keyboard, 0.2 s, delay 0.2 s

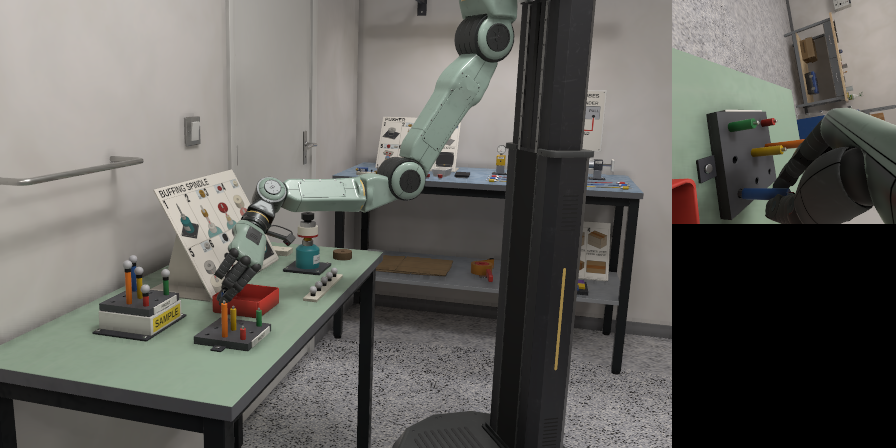R -232 450 1377, -55 81 -19, 24 -6 -97, 0, tips 20 44 149, 22 69 151, 8 53 78, -13 50 70. Base. Camera 523, 0 21 98, 100 -2 0

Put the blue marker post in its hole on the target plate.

> f5 thumb 0 -4 1 index -1 5 1
